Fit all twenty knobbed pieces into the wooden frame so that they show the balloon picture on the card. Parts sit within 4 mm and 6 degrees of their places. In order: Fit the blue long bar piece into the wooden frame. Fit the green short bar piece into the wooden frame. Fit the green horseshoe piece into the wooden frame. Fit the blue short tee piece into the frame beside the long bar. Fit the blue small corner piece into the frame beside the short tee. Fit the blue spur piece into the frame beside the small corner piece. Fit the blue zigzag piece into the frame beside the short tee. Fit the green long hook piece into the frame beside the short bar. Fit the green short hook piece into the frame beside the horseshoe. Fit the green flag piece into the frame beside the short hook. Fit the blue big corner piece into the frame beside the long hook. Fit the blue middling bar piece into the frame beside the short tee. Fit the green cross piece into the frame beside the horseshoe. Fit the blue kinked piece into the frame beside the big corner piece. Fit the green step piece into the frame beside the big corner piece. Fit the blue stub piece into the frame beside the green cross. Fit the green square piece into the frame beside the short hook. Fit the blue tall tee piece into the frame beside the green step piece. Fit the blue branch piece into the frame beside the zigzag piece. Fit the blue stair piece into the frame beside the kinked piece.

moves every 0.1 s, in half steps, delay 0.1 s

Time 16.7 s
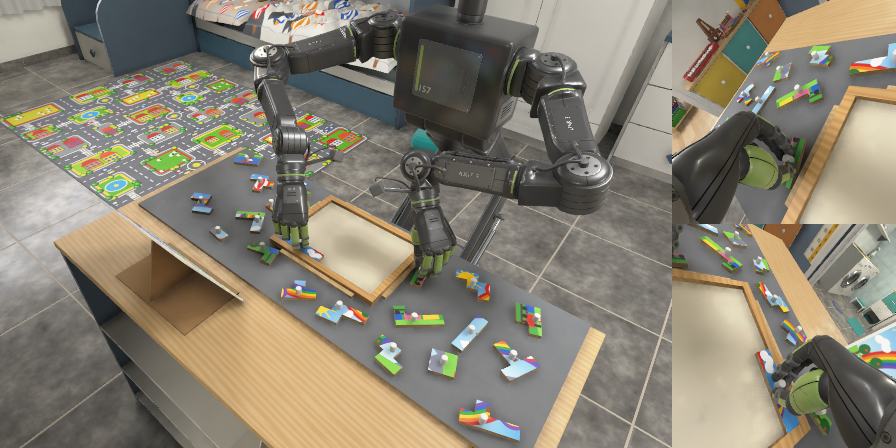C540 R485671440503600498503498400007t515534625i524555626m506556625r490540564l479539557e463609537 L553673420501600500468500595008t515464625i524442626m506441625r490460566l479461560e612611414

Rt500494500i500512499r500500501 Lt500499499i500502499m500505500
R502498500t500497500i500510499r500500502l500500502 Lt500495498i499504498m500501499
Ri499502499 Lt500494498i499504498r500500499l500500499
Rt500501500i499499500 Li499504499r500500498l500500498
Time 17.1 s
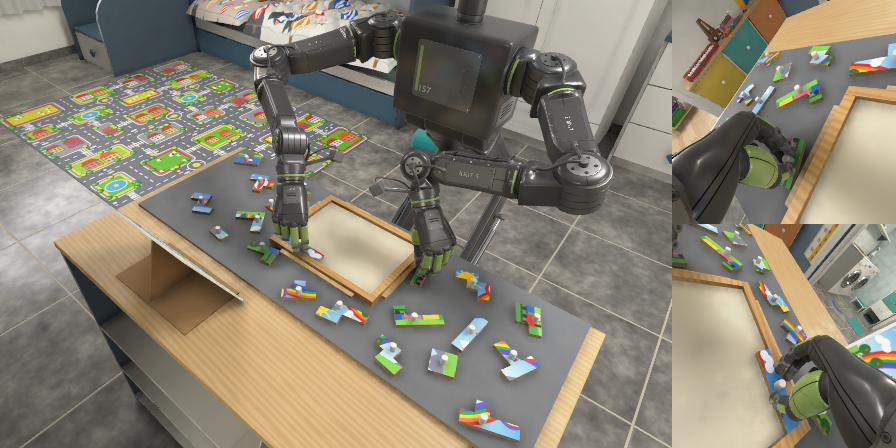C540 R485672440503600498503498400024t515527625i524568625m506565625r490540565l478539559e463610537 L553673421501600500468500595004t515463625i524445626m506444625r490460566l479461560e612611414

hold
Ri500498500 Lr500499498l501500498
hold
R500494502
R500484502
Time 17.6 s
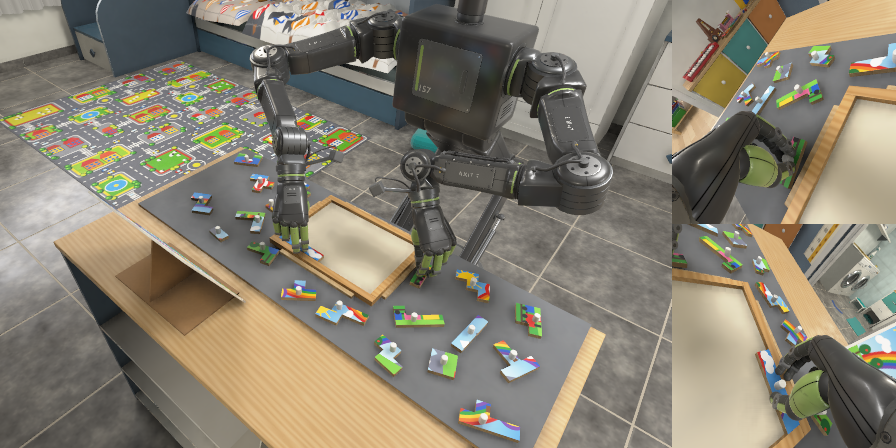C540 R485672440503600498503498400022t515528625i523566625m506566625r490540566l478539559e463610537 L553673421501600500468500595004t514462625i525445626m506443625r490459564l479460557e612611414

R500474502500502500500
R500466504500504500500
R494466517500514500500 L500492502e498490498
R484474538500532500500 L500478502e494474497
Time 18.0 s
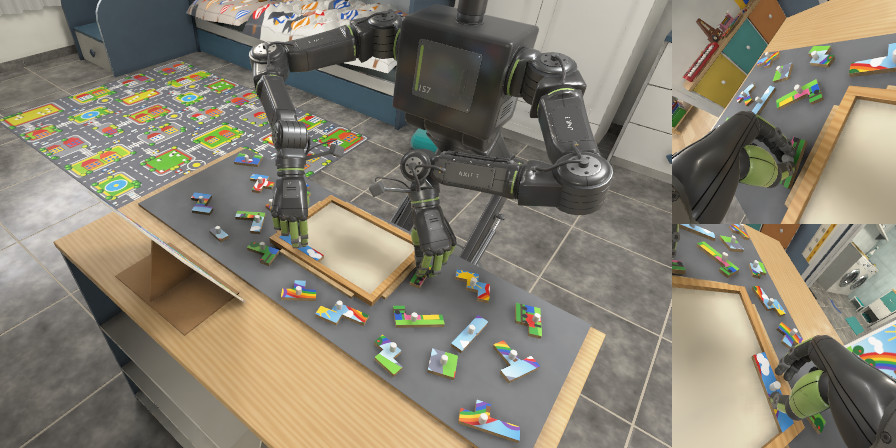C540 R485667440503600498501498400022t515528625i524565625m506566625r490540566l478539559e462607538 L553673420501600500468500595004t514462625i524445626m506443625r490459564l479460557e612611414

R472486561502552500500 L500464502e493456495
R462494580504570500500 L502452502500504500500e498454496
R457496591504580500500 L501452508500514500500e510464495
R457498591502582500500 L498466516500532500500e514474497
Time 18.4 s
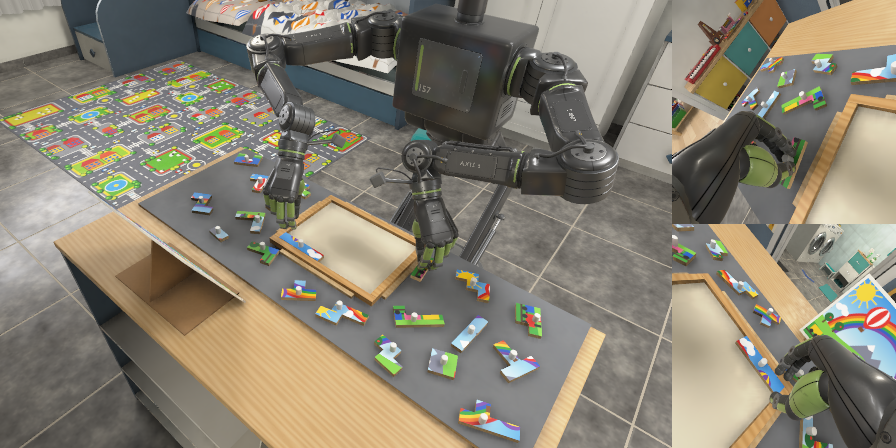C540 R479663452502600498464499407022t515528625i524565625m506566625r490540566l478539559e460606548 L553666421500600500470500595004t514462625i524445626m506443625r490459564l479460557e612603413

R457500591502584500500 L494480525500550500500
R457500591504582500500 L493490531500566500500
R455498593504582500500 L494496535500576500500
R455500593504584500500 L494500539500578500500e548486497
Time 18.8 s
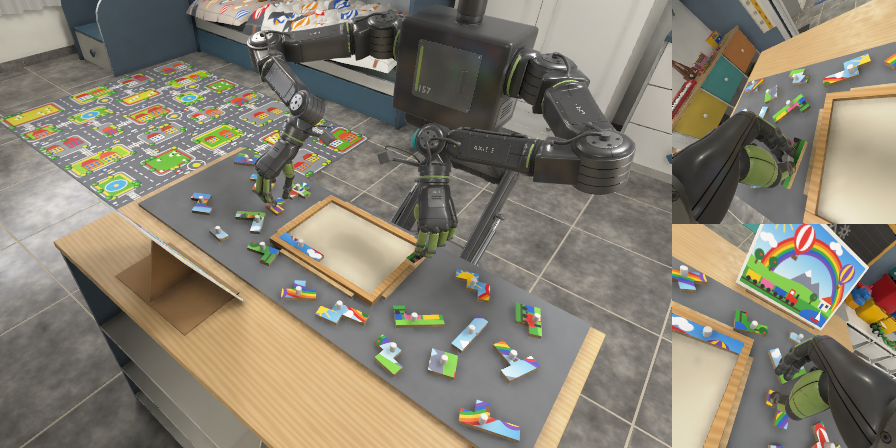C540 R469663472502600498416500445022t515528625i524565625m506566625r490540566l478539559e459607558 L551661426500600500505500600004t514462625i524445626m506443625r490459564l479460557e616599413

R457500591504582500500 L492498539500578500500e548484499
R457500593504582500500 L492498537500578500500e553490505
R455500593504584500500 L494498537502578500500e555492504
R455500593504584500500e500488524 L494500539502580500500e549488507
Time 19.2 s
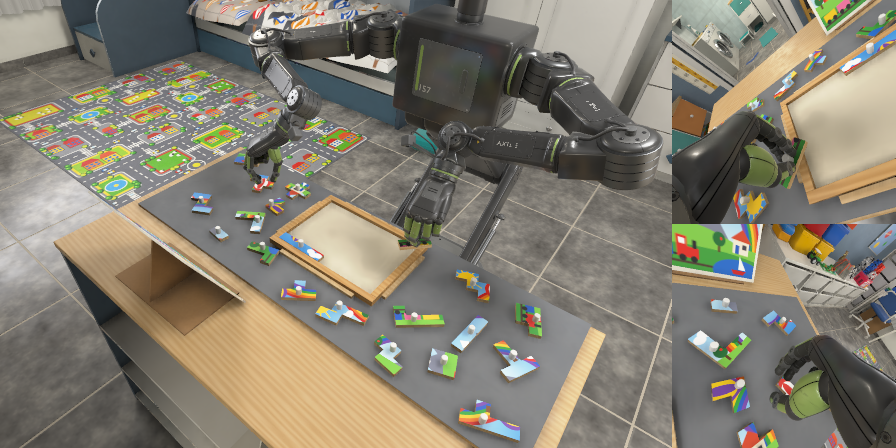C540 R459663493501600498400501505022t515528625i524565625m506566625r490540566l478539559e459607564 L549661434501600500561500579004t514462625i524445626m506443625r490459564l479460557e627596413

R457500591504582500500e498472524 L494502537502578502500
R455500593504582500500e499460526 L494506535502574502500
R457504593502582500500e501462528 L493510529500562500500
R459508589502580500500e503480534 L496508519500542500500
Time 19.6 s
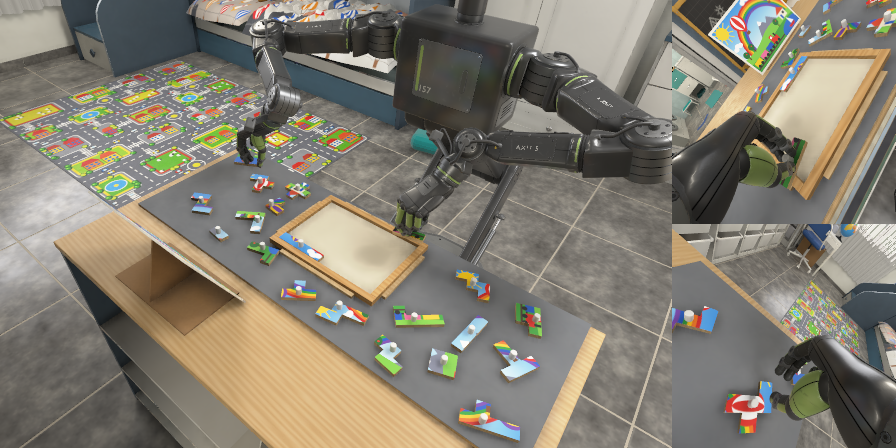C540 R449664513500600499423500563022t515528625i524565625m506566625r490540566l478539559e459602571 L547662442501600500595499531004t514462625i524445626m506443625r490459564l479460557e635593414

R465510572502566500500e505498528 L499504510502524502500
R477510549500544500500e504504520 L500502504
R489504527500524500500 L502500502500500500500
R497500512
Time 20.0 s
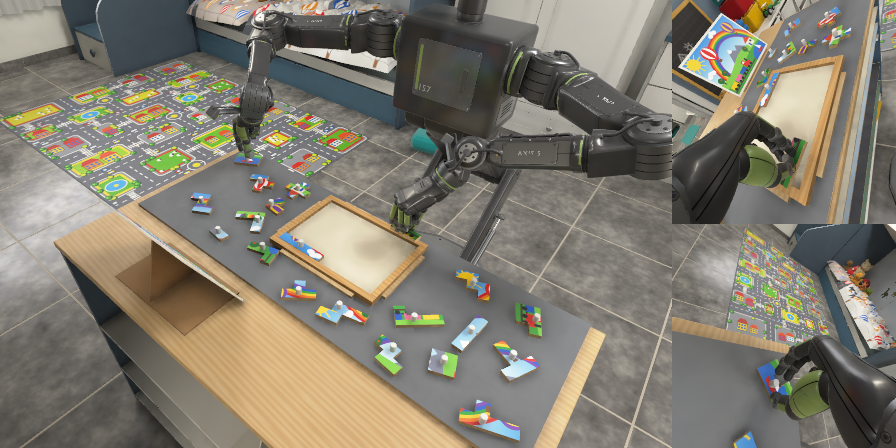C540 R441666529500600499462501592022t515528625i524565625m506566625r490540566l478539559e460600577 L546663445500600501599500510004t514462625i524445626m506443625r490459564l479460557e636592414

hold
hold
R506506501t501503499m500499500 L498500500500492504500
R508516503502500502500r500500499l501500499 L496500498501484508500
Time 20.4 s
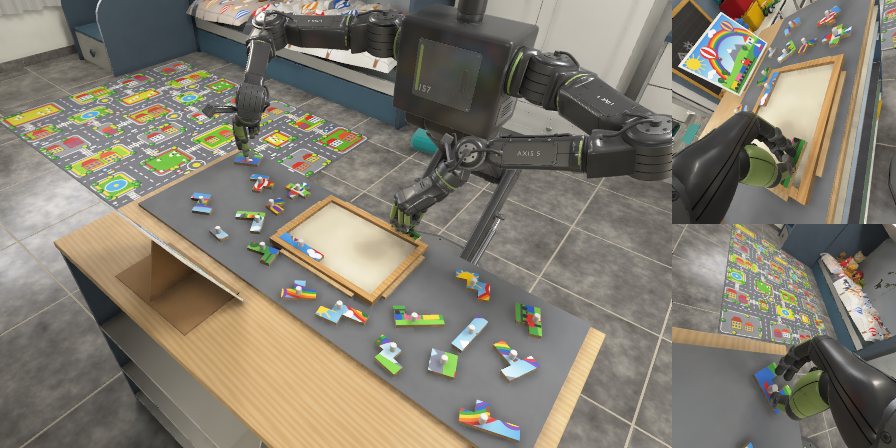C540 R440666530500600500466500594022t515528625i524565625m506566625r490540566l478539559e460600578 L546664445500600500599500511004t514462625i524445626m506443625r490459564l479460557e635592414

R506522501l501500500 L498506498501488506500
R504522500t500501500l500500499 L502512500
R502518502r500500499l500500499 L502518502
R502510502r500501498 L502520502
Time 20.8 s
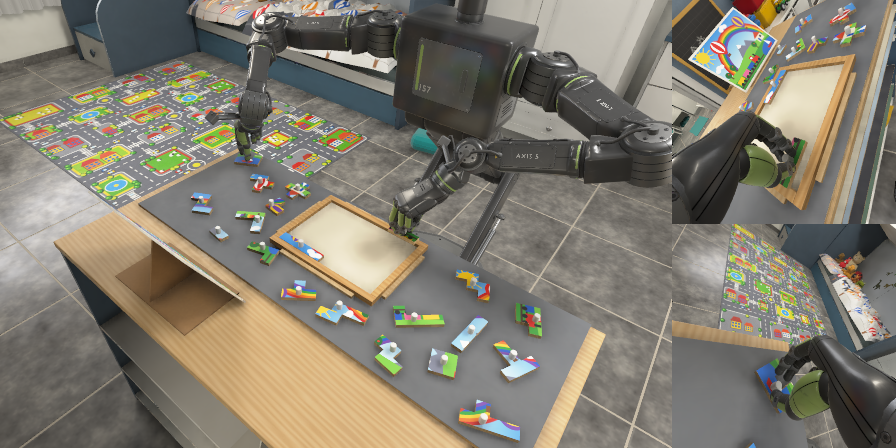C540 R441671531499600501466499594019t515531624i524565625m506565625r490540565l479539559e460602577 L545665444497600501598503518004t514462625i524445626m506443625r490459564l479460557e636596414

R502504500i500499500l500500499 L502518502
Rt500501500 L502512500
L504508502
Rt500499500i500501500r500499503l500500502 L504506502
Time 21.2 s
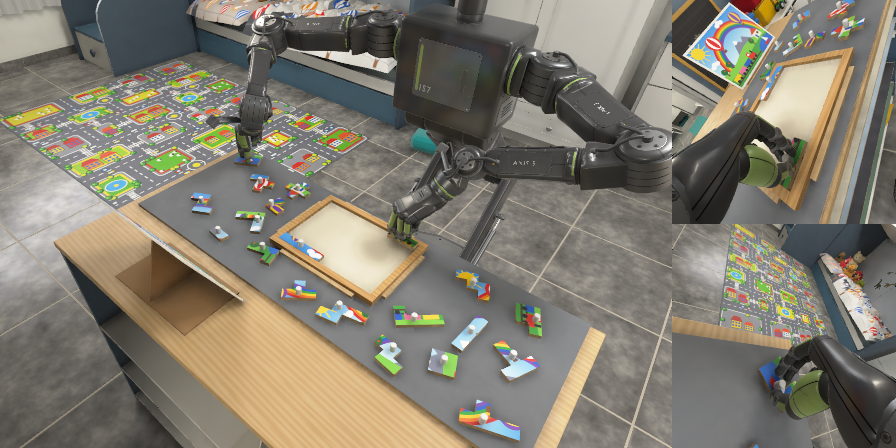C540 R441673531499600501466499594018t515531624i524565625m506565625r490541563l478539558e460602577 L545669444497600501598503518004t514462625i524445626m506443625r490459564l479460557e635598414

Ri500499500m500499500r500500502 L504504502
Rr500500502 L504504500
Rr500500501
L502500502
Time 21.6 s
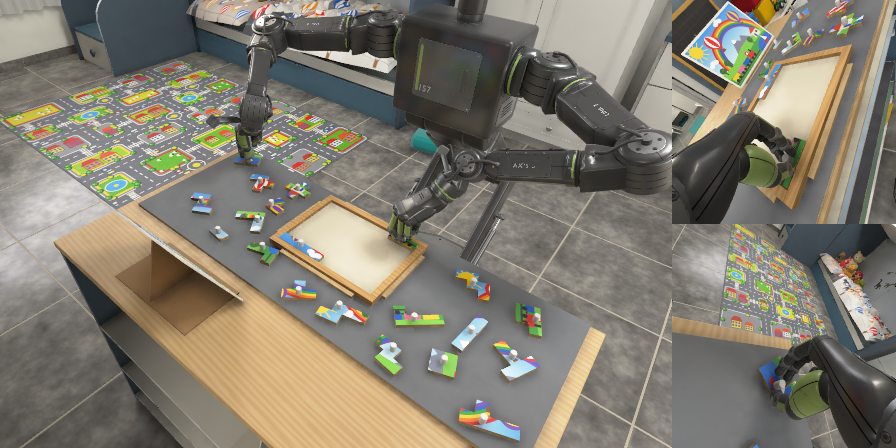C540 R441673531499600501466499594018t515530624i524564625m506564625r490541566l478539559e460602577 L546671444497600501598503518004t514462625i524445626m506443625r490459564l479460557e635599414

hold
hold
hold
Rt500504500i500496500m500495500 Lt501497500i499502500
Lt499500500i500501500m500501500
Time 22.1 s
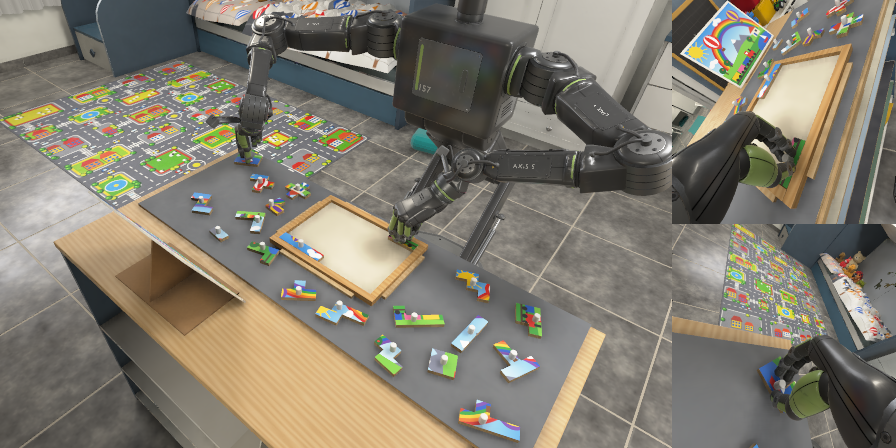C540 R441673531499600501466499594018t515530624i524563625m506564625r490540566l478539560e460602577 L546671444497600501598503518004t514462625i524445626m506443625r490459564l479460557e635600414

Ri500496500m500495500 Lt500502500i500498500m500498500
Rt500503500i500495500m500495500 Lt500504500i500495500m500495500
Rt500503500m500495500 Lt501511499i500488499m500489499r500500501l500500501
Rt500503500i500495500m500495500 Li499490499m500490500
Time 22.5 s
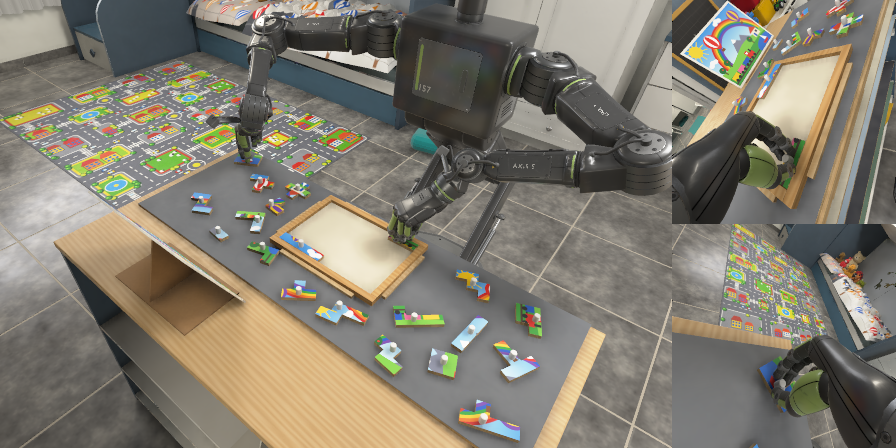C540 R441673531499600501466499594008t515535624i524558625m506557625r490540566l478539560e460602577 L546671444497600500598503518009t514465625i524441626m506440625r490459564l479460557e635600414

Rt500499500i500495500m500495500 Li499494499m500496500r500500502l500500502
Rt500501499i500499499m500499499 Lt500502500i499499500
Rt500502499r500500498l501500499 Lt500499500i500501500m500502500r500501501
Rl501500498 Lt500498500
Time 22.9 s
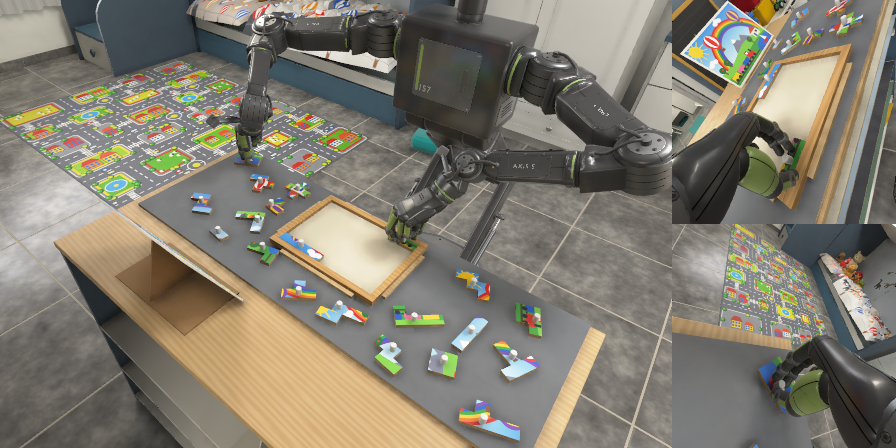C540 R441673531499600501466499594005t515534624i524555625m506554625r490540566l478539560e460602577 L546671444497600500598503518025t515474624i523434625m506433625r490459565l479460559e635600414

Rr500500498 L502494500
L502484500
Rr500500499l500500499 L500474500
L500468498
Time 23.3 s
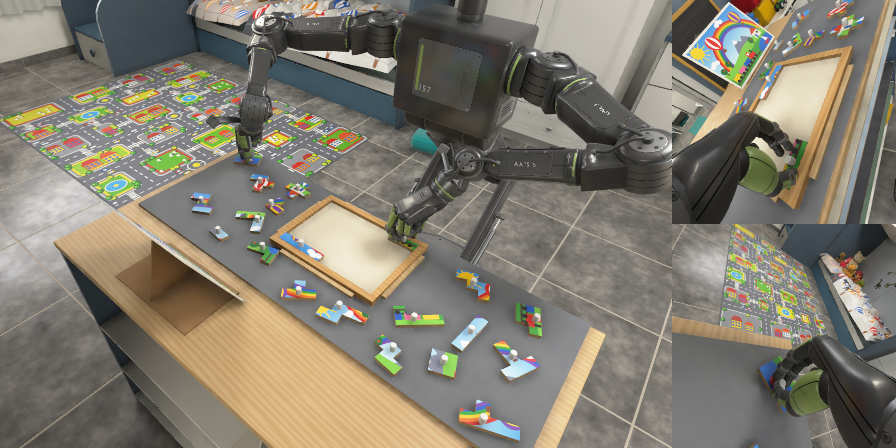C540 R441673531499600501466499594006t515535624i524556625m506555625r490540564l479539558e460602577 L546669444497600500598503518023t515472624i524434625m506434625r490460566l479460559e636599414

R502490500 L487468489500494500500
R502476500 L465476475500488498500
R502462500 L442486460500484498500
R502450500500498500500 L422494450500478498500e429490493
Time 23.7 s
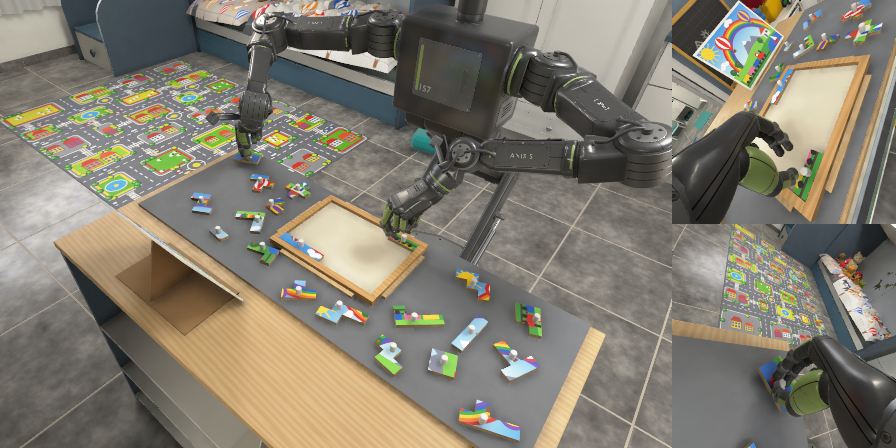C540 R442670531499600501466499594006t515535624i524556625m506555625r490540564l479539557e460602577 L540664440498600500597502524023t515472624i524434625m506434625r490460566l479460559e633595413

R515452490500486500500e498472502 L414498442500474500500e417494496
R532464477500466500500e498474496 L412498441498474500500e420498502
R552478460500444500500e495486490 L411498439498474500500e418502506
R569488447500426500500 L411496439498474500500e415500513
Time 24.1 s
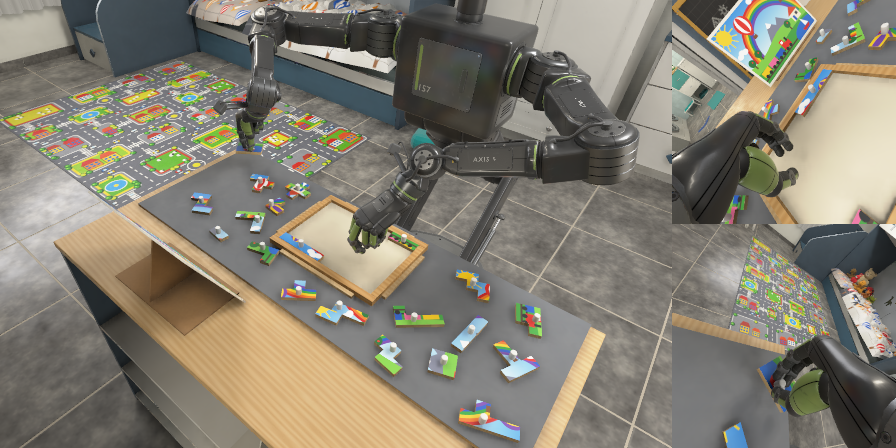C540 R446661527499600500449499586006t516535624i524556625m506555625r490540563l479539557e459597578 L521664428499600500591501542023t515472624i524434625m506434625r490460566l479460559e616594413

R576494440500416500500 L411496439498474500500
R578498440500414498500e495496470 L411498439498474500500
R578498438500414498500e495490468 L413500441498474500500
R578500438500414500500e496492464 L416506442498476500500
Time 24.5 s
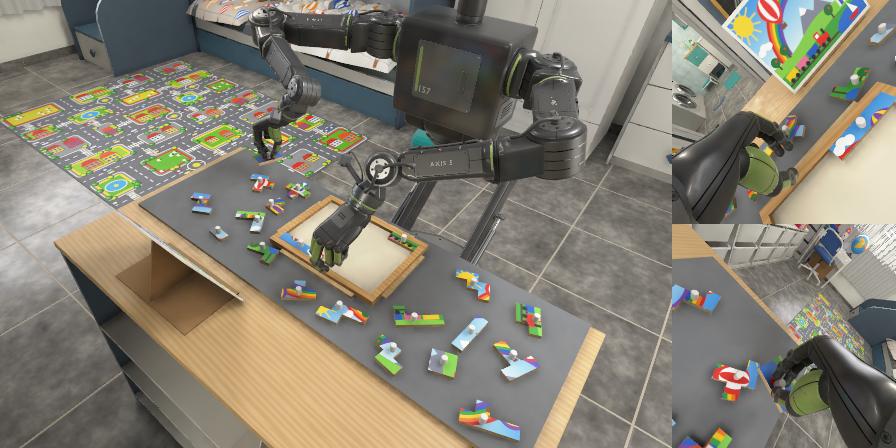C540 R462660513500600500408500538006t516535624i524556625m506555625r490540563l479539557e459596573 L501663414500600500581500559023t515472624i524434625m506434625r490460566l479460559e597595417

R578500440500416500500 L431512453498480500500
R578496440498416500500 L454508466498486500500
R578496440498414498500 L478506482498492500500
R580496440500414498500 L493502493
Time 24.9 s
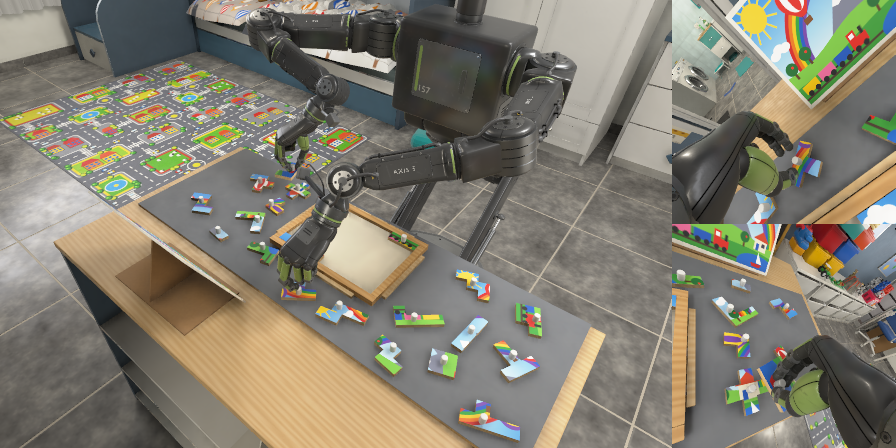C540 R479661500499600500403499474006t516535624i524556625m506555625r490540563l479539557e458595565 L487666405501600500572499569023t515472624i524434625m506434625r490460566l479460559e580599424

R580498438500414500500
R578500438498414500500
R576502440498416498500
R573508442498420498500
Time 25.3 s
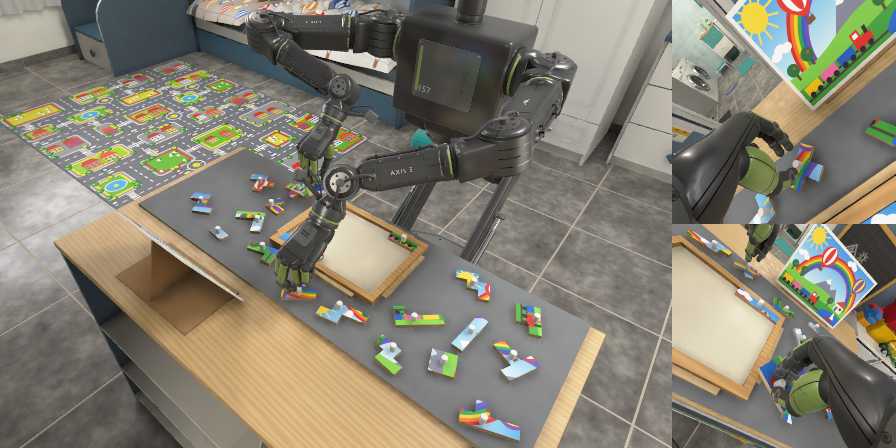C540 R496661486499600500440499420006t516535624i524556625m506555625r490540563l479539557e458595559 L487666405501600500572500570023t515472624i524434625m506434625r490460566l479460559e579599425

R559510450498432500500
R541508466500454500500
R522506482500476498500
R509502493498490498500
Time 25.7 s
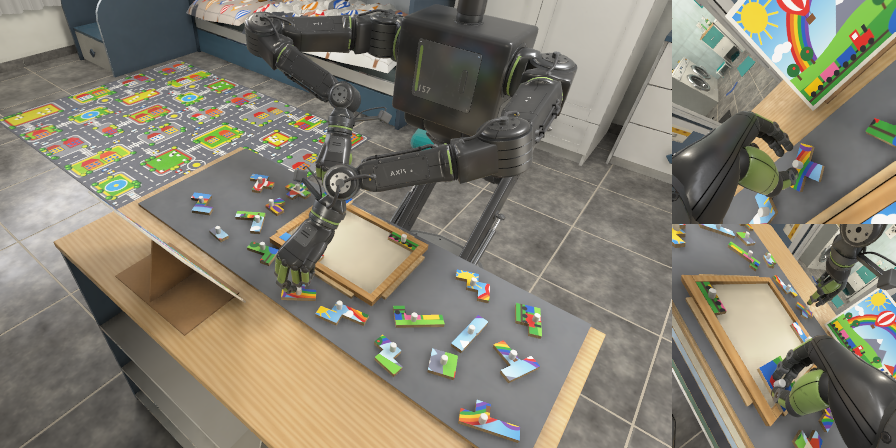C540 R508663476499600500481499402006t516535624i524556625m506555625r490540563l479539557e458594552 L487666405501600500572500570023t515472624i524434625m506434625r490460566l479460559e579600425

hold
hold
R500508496502502500500 L504506502502500502500
R499516494502502502500 L504514504504498504500t500498500i500501500m500501500r500500499
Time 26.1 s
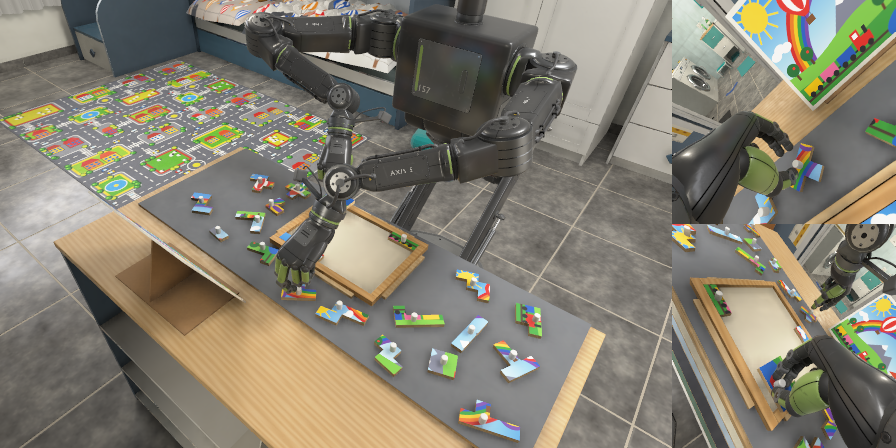C540 R508664476499600499483499401006t516535624i524556625m506555625r490540563l479539557e458595552 L487666405500600500572500570023t515472624i524434625m506434625r490460566l479460559e579599425

R502520496 L504522502i500502500m500502500r500500501
R500520498 L502522502500500500500i500501500m500501500r500500499
R502516500500500502500 L502518502t500501500r500500501
R502512502 L502512502t500498500i500501500m500501500r500500499l500500499
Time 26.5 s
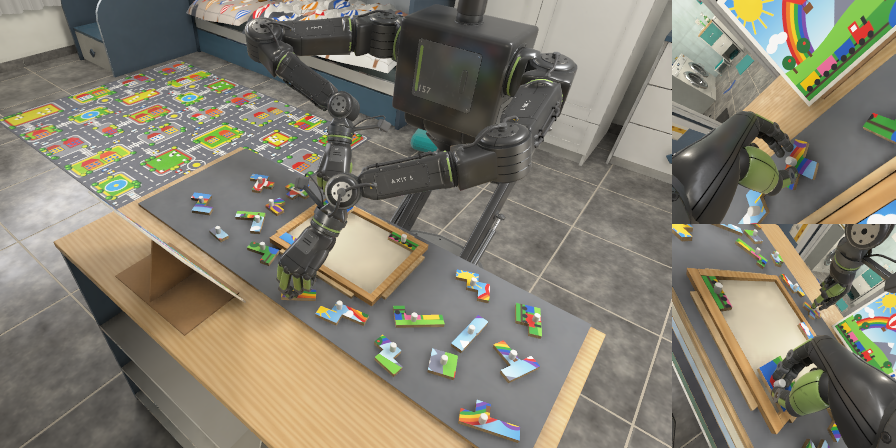C540 R508669475499600500483500402006t516535624i524556625m506555625r490540563l479539557e459597550 L487671405500600501571499570020t515470624i524436625m506435625r490460566l479460559e579602425

R502510504 Lt500499500r500500501l500501500
R502506504 Lt500499500
R502502504
R502502502 Lt500501500
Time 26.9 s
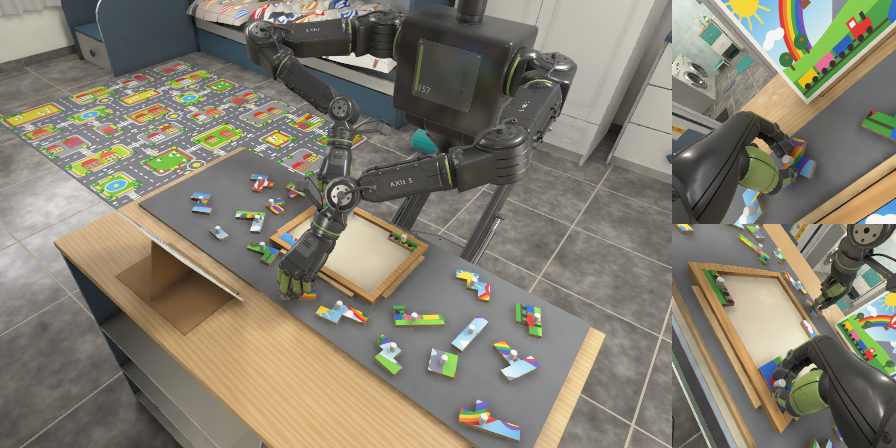C540 R508671475498600500483499401006t516535624i524556625m506555625r490540563l479539557e459599549 L487673405500600501571499570018t515469624i524437625m506436625r490460566l479461559e579604425

R502502502
hold
hold
hold
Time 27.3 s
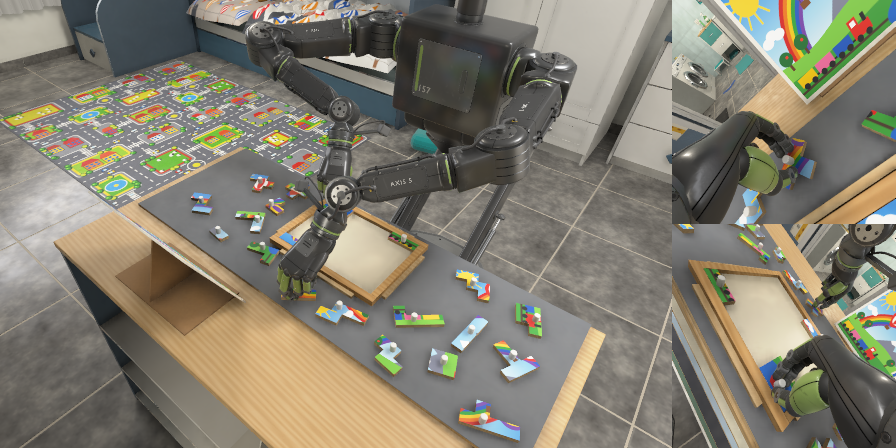C540 R508671476498600500483499402006t516535624i524556625m506555625r490540563l479539557e459600550 L487673405500600501571499570019t515470624i524437625m506436625r490460566l479461559e579604425

Rt500501500 Lt500495500i500505500m500504500
Rt500499500i500499500m500499500
Rt500498500i500502500m500502500 Lt500495500i500505500m500505500
Rt500496500i500505500m500505500 Lt500496500i500505500m500505500
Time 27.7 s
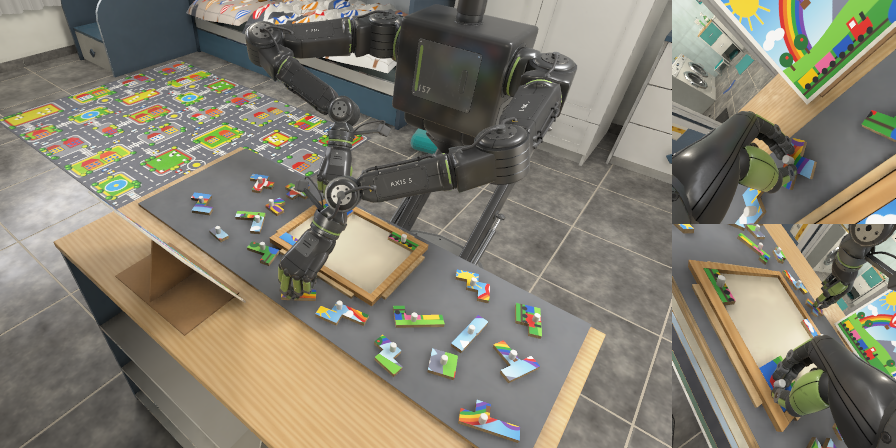C540 R508671476498600500483499402006t515534624i524556625m506555625r490540563l479539557e459600550 L487673405500600501571499570011t515466624i524441625m506440625r490460566l479461559e579604425

Rt500494500i500509500m500511500r500500501l500500501 Lt500496500i500505500m500505500
Rt500496500i500507500m500509500 Lt500496500i500505500m500505500
Rt500497500m500505500r500500502l500500502 Lt500501500i500506500m501500500
Lt500497499i499501499m500501499r500499499
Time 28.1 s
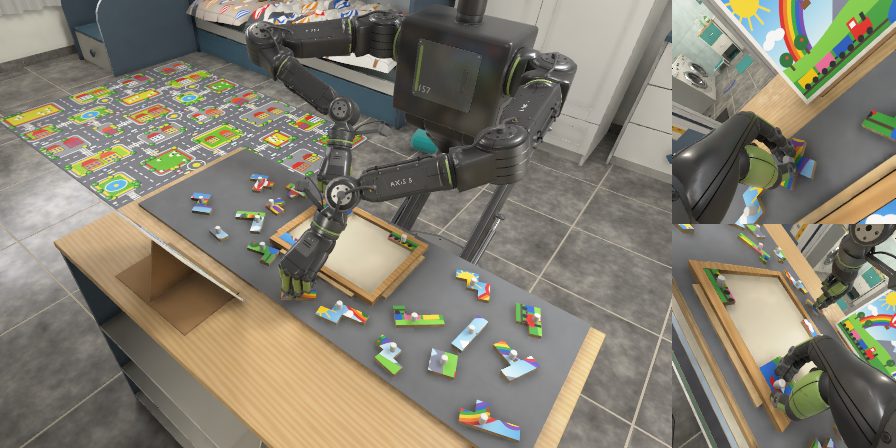C540 R508671476498600500483499402020t515529624i524564625m506565625r490540564l479539558e459600550 L487672405500600501571499570005t515464625i524445626m506444626r490460566l479461559e579603425

Lr500499498l500499499
Ll500499498
R502494500 Lr500500498
R502486500
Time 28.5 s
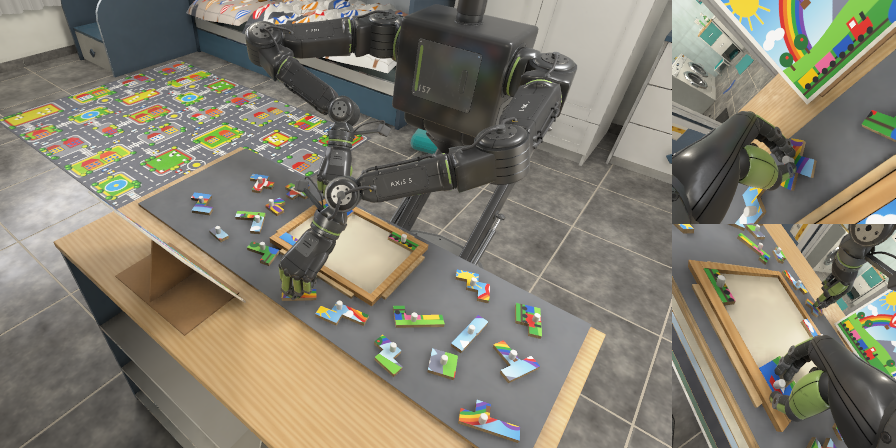C540 R508671476498600500483500402021t515529624i524565625m506565625r490540566l479539559e459600550 L487673405500600501571499570005t515464625i523445625m506443625r490459565l478460558e579604425

R500474500
R498466502
R484466502 L502492500
R460474502 L502478500
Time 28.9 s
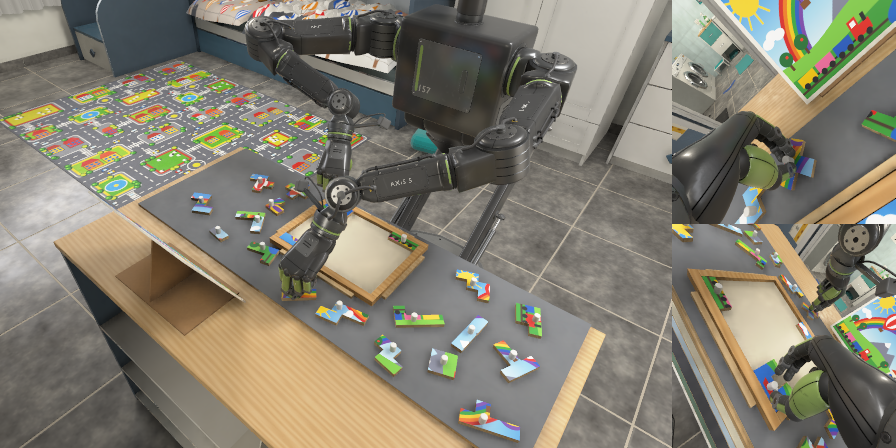C540 R507666476498600500483499401021t515529624i524565625m506565625r490540566l479539559e459597551 L487672405500600501571499570005t515464625i523445625m506443625r490460564l478460557e579603425

R436486505 L502462502
R416494507500500498500e499482564 L503452506500502500500
R404496506e502482560 L506454521500512500500
R402498506 L513464545500524500500
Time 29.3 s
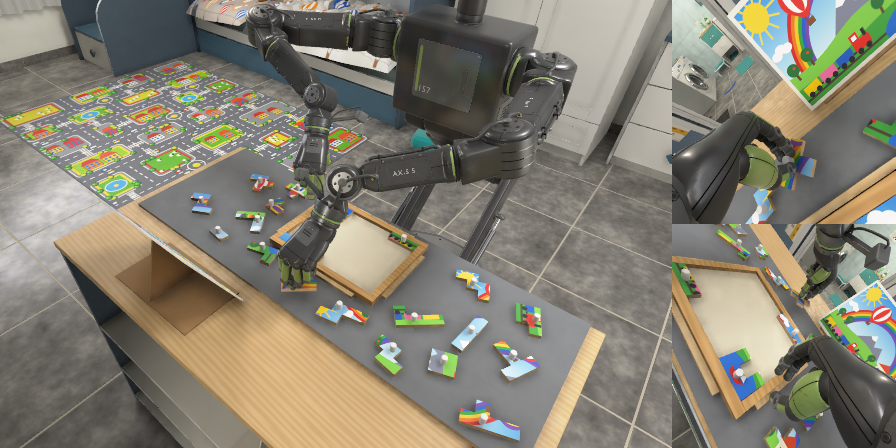C540 R491663477499600500483500402021t515529624i524565625m506565625r490540566l479539559e458592562 L487664406499600501572500569005t515464625i523445625m506443625r490460564l478460557e580600424

R404504508 L521480568500538500500e530482481
R408508507500500500500 L525492590500550500500
R424508506 L527502602502556500500
R448508503500502500500 L527508602502556500500e519502490
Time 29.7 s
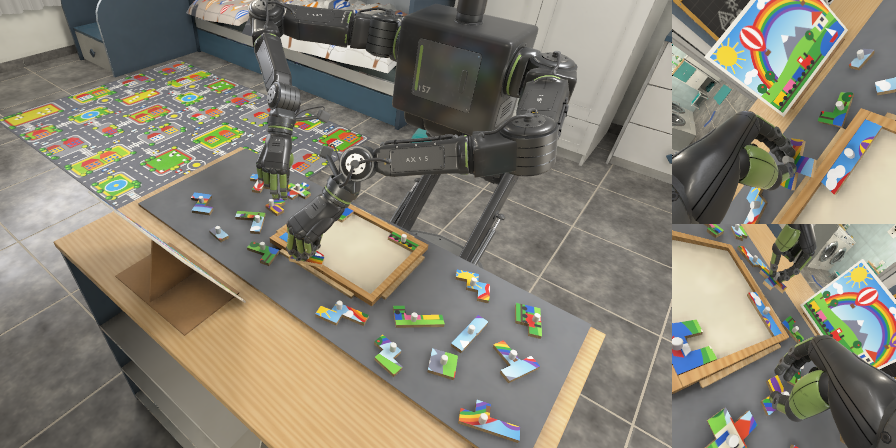C540 R470665478500600500483500402021t515529624i524565625m506565625r490540566l479539559e459591572 L491661423500600501590500543005t515464625i523445625m506443625r490460564l478460557e586596421

R472506501 L523510584500546500500e513500493
R492502501500500500500 L516508559500532502500e504504498
L509506531502518500500
L505502512
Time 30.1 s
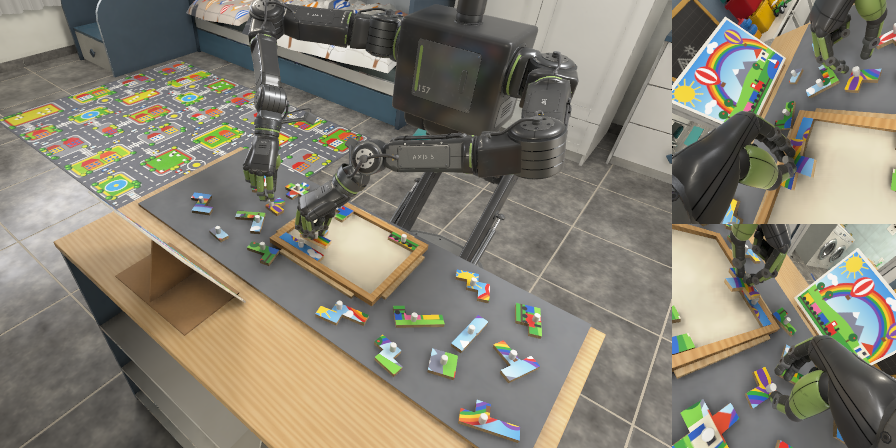C540 R464666479500600500482500402021t515529624i524565625m506565625r490540566l479539559e459591573 L495663439499600501599501513005t515464625i523445625m506443625r490460564l478460557e590596419

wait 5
R504496500
hold
hold
R502498500
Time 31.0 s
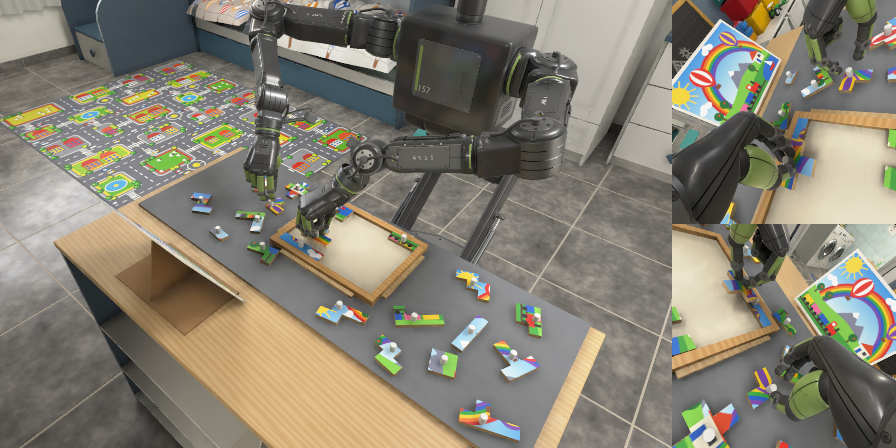C540 R464666479500600500482500402021t515529624i524565625m506565625r490540566l479539559e459591573 L495663439500600501599500512005t515464625i523445625m506443625r490460564l478460557e590597419

hold
R502500500i500501500 L502498502500502500500
R502506502t500502500m500499500 L504498504498510500500
R500516502i500499500m500498500 L504498504498516500500
R500522502t500501500i499500500m500499500 L504504502498512500500
R502522502t500501500r500500499l500500499 L502512502
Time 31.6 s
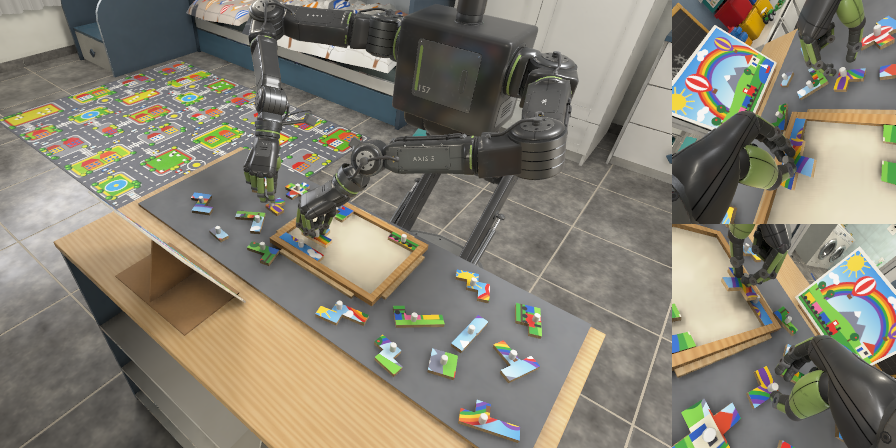C540 R464668479500600500482500402020t515530624i524565625m506564625r490540566l479539559e459592573 L495663440500600500600500505005t515464625i523445625m506443625r490460564l478460557e590597419

R504518500i500499500r500500501l500500501 L502518502
R502510500i501500500m500499500r499500500l501500500 L502518500
R502504500498500502500r500500499l501500499 L502516500
L502512500
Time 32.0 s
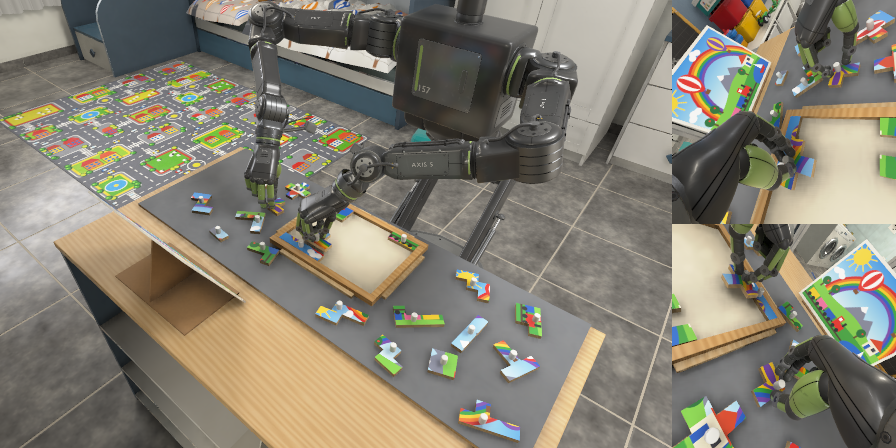C540 R464673479500600500482500402019t516531624i524565625m506564625r490540566l479539559e459594572 L495667440500600500600500503005t515464625i523445625m506443625r490460564l478460557e590599419

Ri499500500r500501498l500500498 L502508500
L502506500
Rt500501500 L502504500
L500502500
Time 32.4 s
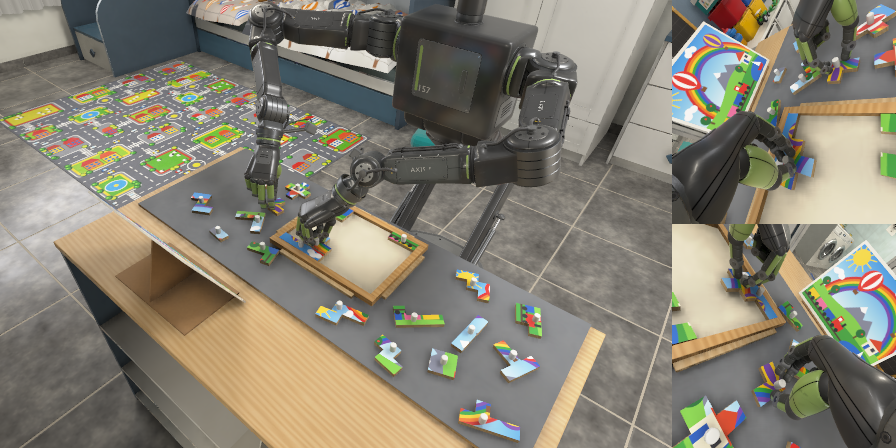C540 R464673479499600499482499402018t516531624i523565625m506563625r490541564l479539557e459594572 L495670440500600500600500503005t515464625i523445625m506443625r490460564l478460557e589601419

Rt499499500i501499500m500501500r500499503l500500502 L500500500
Rt500501500i500501500m500499500r500499502 L502500500
Rr500500501l500500501
Rt500501500i500501500m500499500r500501498l500500499
Rt500499500i500498500m500501500r500500501l500500501
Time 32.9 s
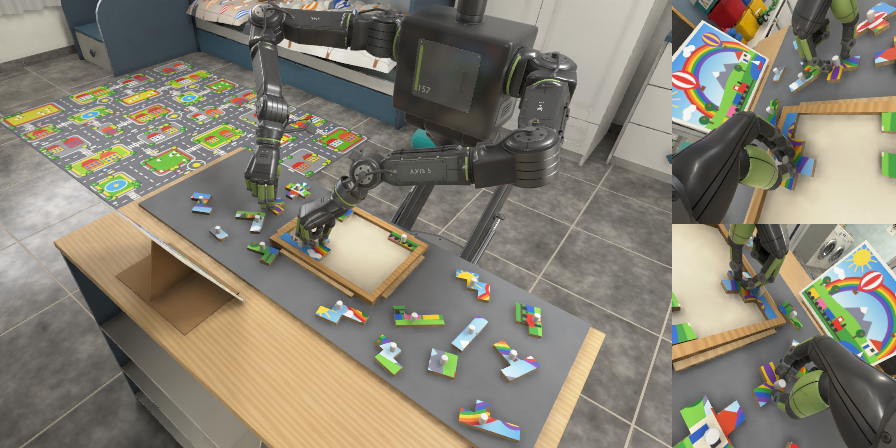C540 R464673479499600499482499402017t515532624i523566625m506562625r490540565l478539559e459594572 L495671440500600500600500503005t515464625i523445625m506443625r490460564l478460557e589601420

hold
Rt500503500i500497500m500495500 Lt500498499
Ri500497500m500495500 Lt500499500i500501500m500501500
Ri500497500 Lt500501500i500499500m500499500
Rt500503500i500497500m500495500 Lt500503500i500496500m500496500
